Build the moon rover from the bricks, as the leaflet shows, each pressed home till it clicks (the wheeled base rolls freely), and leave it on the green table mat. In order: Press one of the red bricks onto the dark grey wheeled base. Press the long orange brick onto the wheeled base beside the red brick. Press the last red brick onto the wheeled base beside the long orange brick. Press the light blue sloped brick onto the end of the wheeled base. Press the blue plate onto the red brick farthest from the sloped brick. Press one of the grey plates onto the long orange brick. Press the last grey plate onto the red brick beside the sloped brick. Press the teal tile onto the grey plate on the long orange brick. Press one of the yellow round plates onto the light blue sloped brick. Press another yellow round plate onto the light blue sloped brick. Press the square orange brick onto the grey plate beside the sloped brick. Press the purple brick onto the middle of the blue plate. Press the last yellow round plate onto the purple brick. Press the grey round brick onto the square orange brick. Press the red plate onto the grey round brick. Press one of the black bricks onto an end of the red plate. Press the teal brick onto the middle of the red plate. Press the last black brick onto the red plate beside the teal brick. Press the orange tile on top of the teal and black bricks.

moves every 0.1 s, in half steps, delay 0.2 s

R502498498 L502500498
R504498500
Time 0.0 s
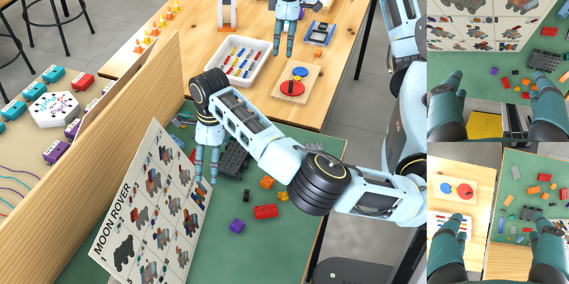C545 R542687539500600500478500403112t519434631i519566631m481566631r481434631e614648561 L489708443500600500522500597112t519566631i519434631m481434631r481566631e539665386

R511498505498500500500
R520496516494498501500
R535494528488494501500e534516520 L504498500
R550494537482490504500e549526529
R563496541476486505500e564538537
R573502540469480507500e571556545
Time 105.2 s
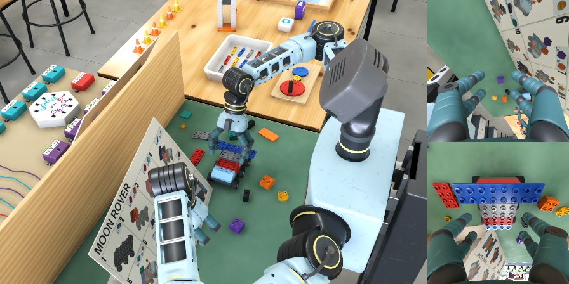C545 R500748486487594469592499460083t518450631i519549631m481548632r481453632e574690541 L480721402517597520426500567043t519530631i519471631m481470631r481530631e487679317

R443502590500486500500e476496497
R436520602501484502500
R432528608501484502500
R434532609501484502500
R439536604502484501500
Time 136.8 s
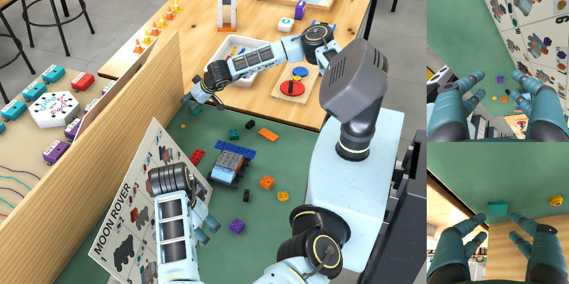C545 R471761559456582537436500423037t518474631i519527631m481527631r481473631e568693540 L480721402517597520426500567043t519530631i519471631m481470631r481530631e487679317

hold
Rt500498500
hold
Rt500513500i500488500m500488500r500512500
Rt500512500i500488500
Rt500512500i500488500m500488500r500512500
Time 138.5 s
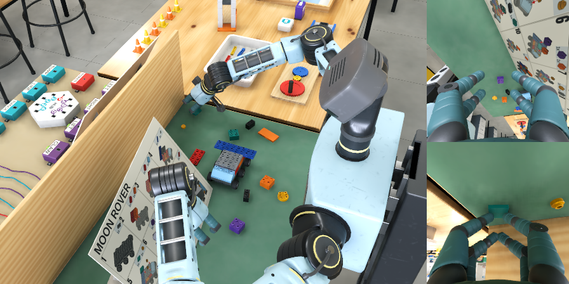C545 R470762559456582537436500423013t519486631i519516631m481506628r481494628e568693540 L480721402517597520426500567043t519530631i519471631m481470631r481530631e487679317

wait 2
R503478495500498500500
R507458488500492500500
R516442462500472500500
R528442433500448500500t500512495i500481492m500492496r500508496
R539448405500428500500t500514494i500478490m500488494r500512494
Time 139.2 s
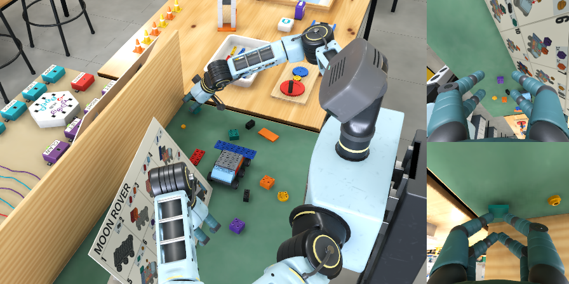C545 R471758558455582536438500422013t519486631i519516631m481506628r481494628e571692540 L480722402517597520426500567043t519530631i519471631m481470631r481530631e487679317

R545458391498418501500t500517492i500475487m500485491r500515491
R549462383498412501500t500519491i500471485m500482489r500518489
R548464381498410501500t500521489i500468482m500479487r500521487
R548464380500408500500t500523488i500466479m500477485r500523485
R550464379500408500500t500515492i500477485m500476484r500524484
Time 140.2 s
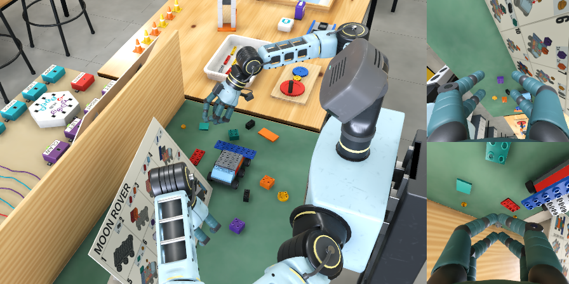C545 R488742515448582477542501409000t519493629i519507629m481507629r481493629e592692541 L480721402517597520426500567043t519530631i519471631m481470631r481530631e487679317

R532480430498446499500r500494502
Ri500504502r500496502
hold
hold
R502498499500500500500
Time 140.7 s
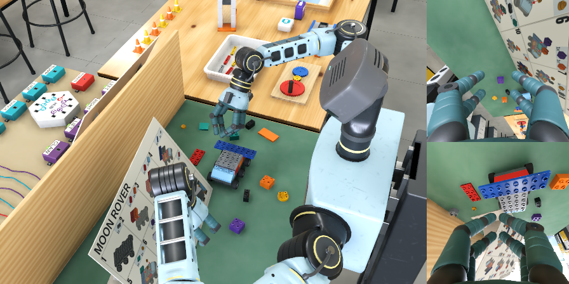C545 R496736496465582455579500439004t519490631i519510630m481510630r481490631e589690541 L480722402517597520426500567043t519530631i519471631m481470631r481530631e487679317

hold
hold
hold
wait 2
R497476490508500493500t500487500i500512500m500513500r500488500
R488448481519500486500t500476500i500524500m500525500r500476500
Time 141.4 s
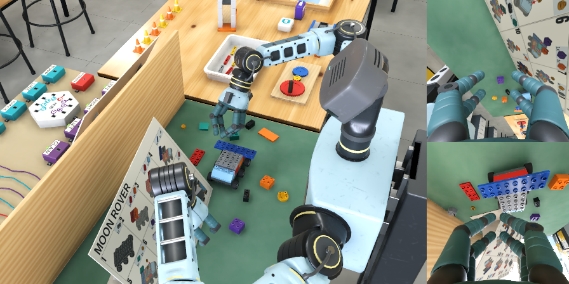C545 R496736496466582454580500440005t519489631i519511631m481510631r481489631e589690541 L480721402517597520426500567043t519530631i519471631m481470631r481530631e487679317

R478414469531500476500t500466500i500534500m500534500r500466500
R472394462540500472500t500474500i500528500m500528500r500472500
R475400464538500472500i500518499r500482499
R483422470529500479500
R492454481517500489500t500498500
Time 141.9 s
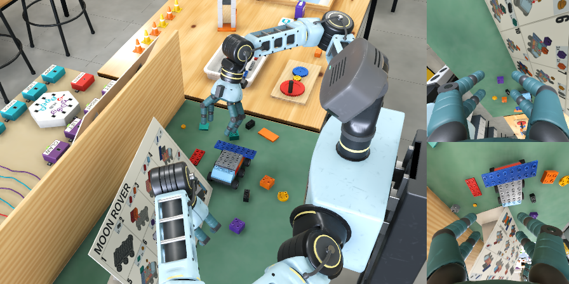C545 R493723492477592469580500440071t519455631i519543632m481543632r481457632e577682540 L480721402517597519426500567043t519530631i519471631m481470631r481530631e487679317

R500478492
hold
R502498501500500500500
hold
hold
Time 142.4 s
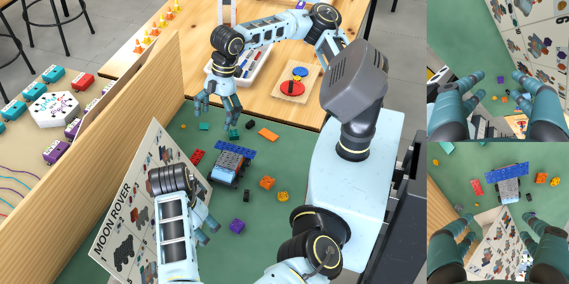C545 R491715489484597479580500440079t519452631i519548631m481548631r481452631e566674537 L480721402517597520426499567043t519530631i519471631m481470631r481530631e487679317

hold
hold
hold
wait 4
R510502520e516500504
R519504542
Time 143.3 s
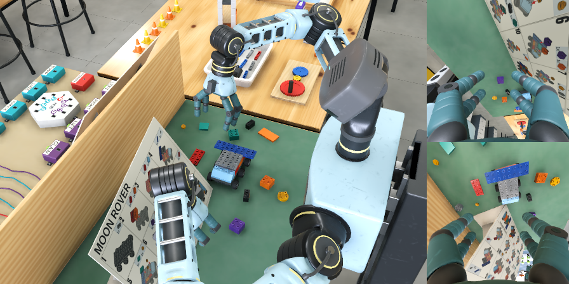C545 R491715489484597479580500440080t519452631i519548631m481548631r481452631e566674537 L480722402517597520426500567043t519530631i519471631m481470631r481530631e487679317

R532508572
R540510593
R546512607
R546514614
R549514615
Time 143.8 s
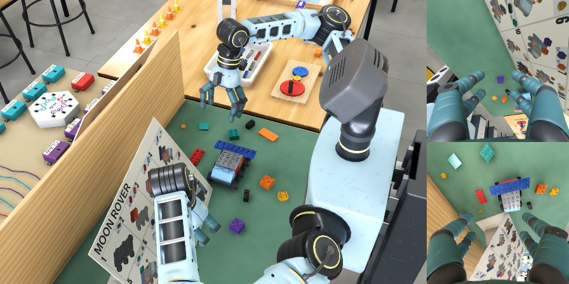C545 R497717503484596479580500440080t519452631i519548631m481548631r481452631e577679540 L480721402517597520426499567043t519530631i519471631m481470631r481530631e487679317

R547514617
R549514617
R549514617
R547512611
R544512606
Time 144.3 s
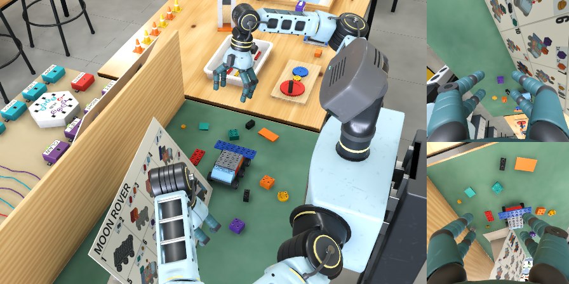C545 R506720528484596478580500440080t519452631i519548631m481548631r481452631e590686540 L480721402517597520426500567043t519530631i519471631m481470631r481530631e487679317

R536508585
R526506561
R516502533
R508500514
hold
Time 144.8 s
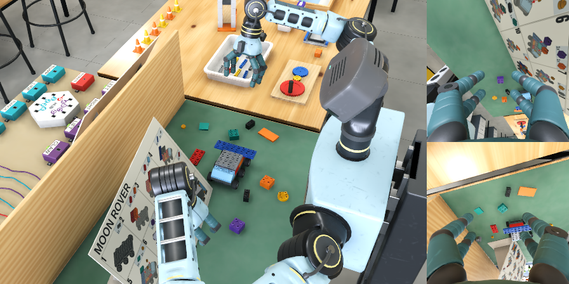C545 R513722545484596479580500440080t519452631i519548631m481548631r481452631e594688540 L480721402517597520426500567043t519530631i519471631m481470631r481530631e487679317

hold
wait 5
R499498496
hold
hold
hold
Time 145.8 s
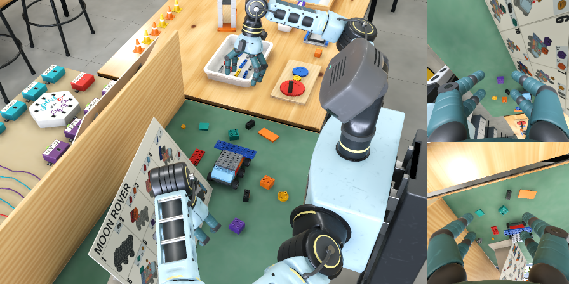C545 R513722545484597479580500440080t519452631i519548631m481548631r481452631e594688540 L480721402517597520426500567043t519530631i519471631m481470631r481530631e487679317

hold
R487512491500492500500t500512500i500488500m500489500r500512500
R468528484498484501500
R443548477496474501500t500511500i500488500m500489500r500512500e449484505
R426564470495466504500t500502500i500496500m500496500r500504500
R415574467495460504500t500511499i500483498m500483498r500517498
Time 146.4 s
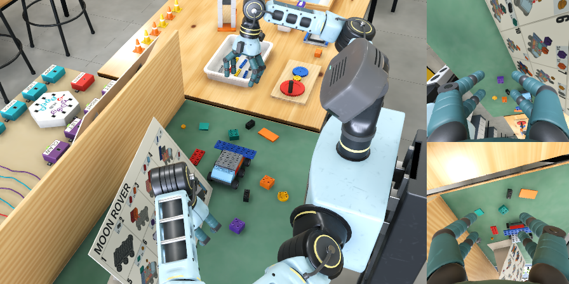C545 R511724544485596478582500443064t519461631i519541631m481541631r481459631e592688540 L480721402517597520426499567043t519530631i519471631m481470631r481530631e487679317

R411578466495458506500t500503500i500496500m500496500r500504500
R408578465495456506500t500513497i500481496m500482496r500519496
R410580464493458506500t500497500i500505500m500504500r500496500
R417580466495462504500i500506501
R429580471495466504500
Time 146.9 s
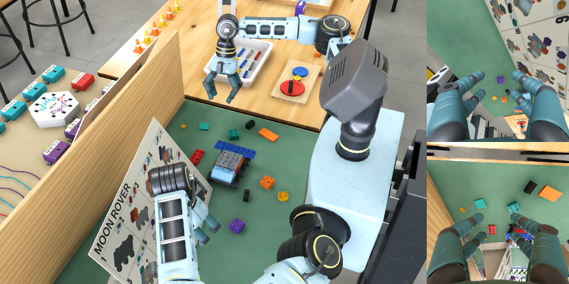C545 R492740537492595470596499471035t519473630i519524630m481525630r481475630e570686540 L480721402517597519426500567043t519530631i519471631m481470631r481530631e487679317

R451570481r500495501
R474556489499488502500
R493534496
R499516498
hold
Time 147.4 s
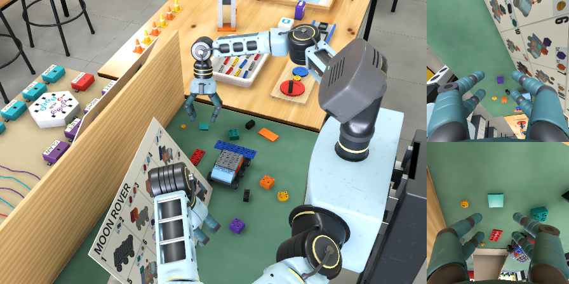C545 R480755533497594465599499489050t519467631i519533631m481533631r481467631e556691536 L480722402517597520426500567043t519530631i519471631m481470631r481530631e487679317

hold
hold
hold
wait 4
R502514501501498502500t500505500i500495500m500495500r500505500
R502528501
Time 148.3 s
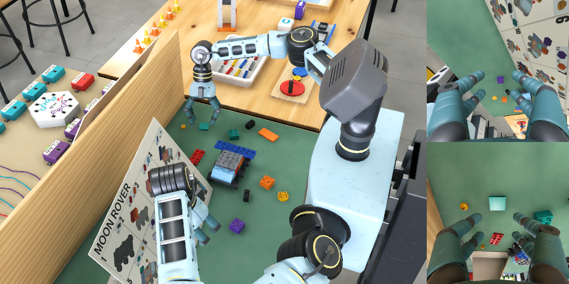C545 R480756533496594466599500489050t519467631i519533631m481533631r481467631e556692536 L480721402517597520426500567043t519530631i519471631m481470631r481530631e487679317

R502538501t500505500i500495500r500505500
R502536499i500495499m500496500r500505499
R502524499t500510498i500485496m500485497r500515496
Rt500504499i500494499m500495499r500506499
Rt500499501i500503501m500502501r500498501
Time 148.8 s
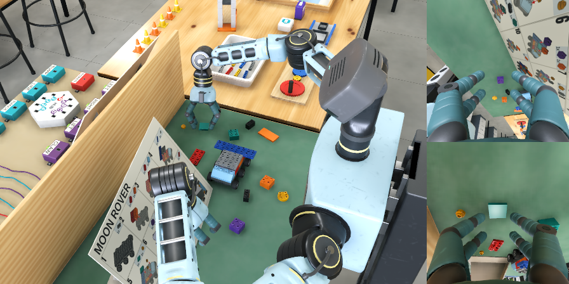C545 R480762533496594466600500490038t519472631i519527631m481528631r481473631e556694536 L480721402517597520426500567043t519530631i519471631m481470631r481530631e487679317

Rt500495501i500507502r500493502
Rm500505501
Rt500499500
Rt500512500i500488500m500488500r500512500
Rt500512500m500488500r500512500
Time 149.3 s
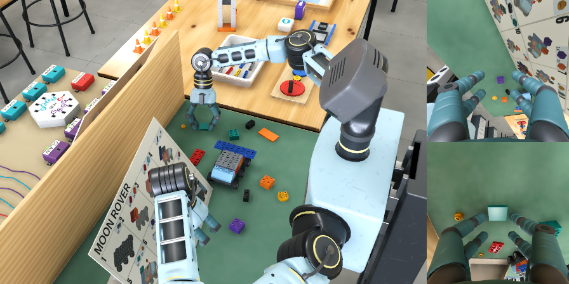C545 R480763533496594466600501490037t519473631i519526631m481527631r481474631e555694536 L480721402517597520426500567043t519530631i519471631m481470631r481530631e487679317

Rt500512500i500487500m500488500r500512500
Rt500503500i500495499m500496499r500504499
Rt500510496i500483493m500485494r500515494
Rt500518492i500474486m500474487r500526487
Rt500516493i500476488m500479490r500521490
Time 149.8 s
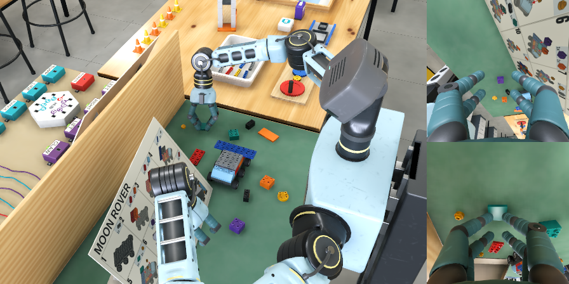C545 R480763533496594466599501490013t519485631i519514631m481513630r481488630e555694536 L480721402517597520426499567043t519530631i519471631m481470631r481530631e487679317

Rt500513495i500481491m500491496r500509496
R502498499
Rt500512495i500483492m500493497r500507497
hold
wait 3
R503478495
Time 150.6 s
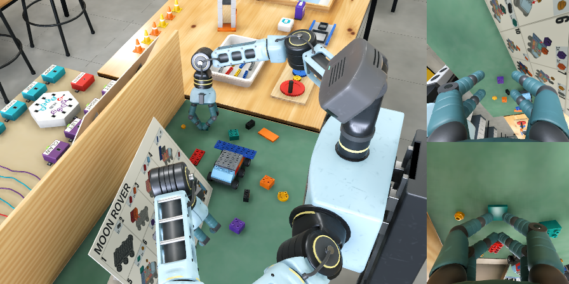C545 R480763533496594466599500490013t519485631i519515631m481506628r481494628e555694536 L480721402517597520426500567043t519530631i519471631m481470631r481530631e487679317

R507456488500502500500
R517438466500506500500
R530434439500512500500e544464514
R541440413499516498500t500513494i500479490m500489494r500511494
R547444398499520498500t500516493i500475487m500486492r500514492
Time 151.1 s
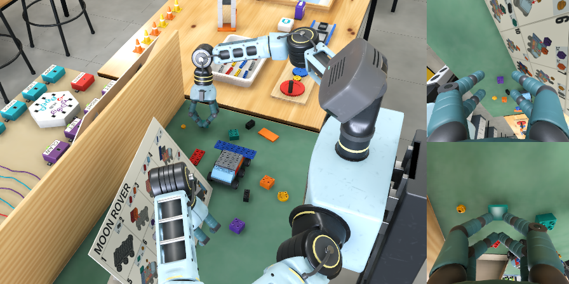C545 R481756530495594466599501488013t519485631i519515631m481506628r481494628e560691538 L480722402517597520426500567043t519530631i519471631m481470631r481530631e487679317

R551448391499522498500t500518492i500472485m500483490r500517490
R551450389498522499500t500520490i500469482m500480488r500520488
R552452387498522499500t500522489i500466480m500478486r500522486
R550452387498520499500t500523488i500465478m500477484r500523484
R550452387498520499500
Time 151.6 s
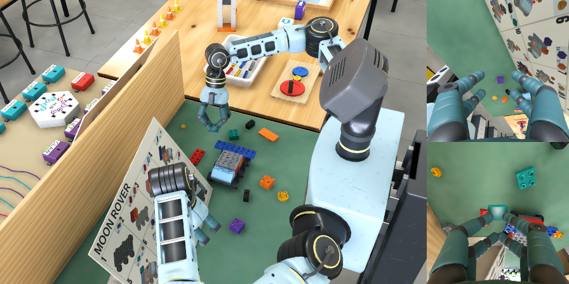C545 R489746512491594468597501475013t519485631i519515631m481505627r481495627e570686540 L480721402517597520426500567043t519530631i519471631m481470631r481530631e487679317

R550462394498520499500
R540494417498516499500
R527528444498510501500
R514548471
R507550488t500521489i500467481m500480487r500520487
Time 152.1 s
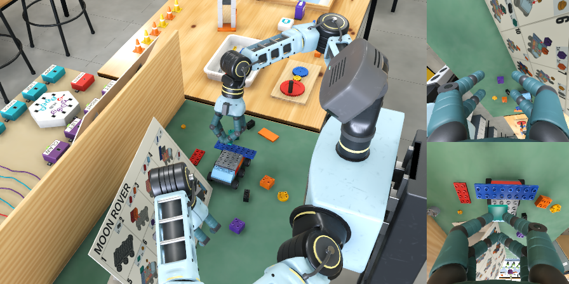C545 R499738490486594469592501461013t519486630i519515631m481505627r481495627e575684540 L480721402517597520426500567043t519530631i519471631m481470631r481530631e487679317

R505534496t500520491i500469483m500481489r500519489
Rt500514494i500477489m500489494r500511494
Rt500511496i500482492m500494497r500506497
hold
hold
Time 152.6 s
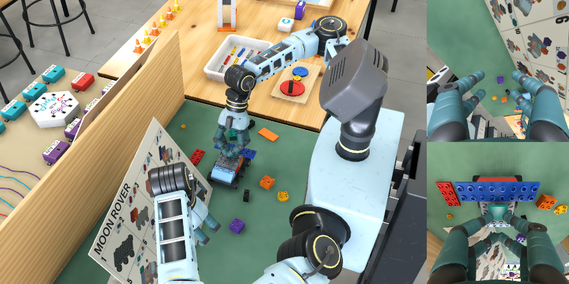C545 R501746486486594469591500459013t519486630i519515631m481506627r481495627e575687541 L480722402517597520426500567043t519530631i519471631m481470631r481530631e487679317

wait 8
R500500500
hold
hold
hold
hold
hold
hold
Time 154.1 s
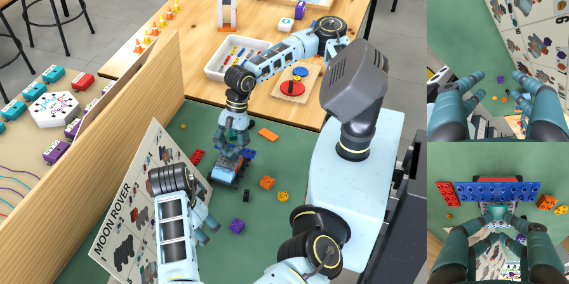C545 R500746486486594469591501459013t519486631i519515631m481506628r481494628e575687541 L480721402517597520426500567043t519530631i519471631m481470631r481530631e487679317

R502502499500502500500
R502504499
R502506499
hold
R502504499
R502504499
R502506499
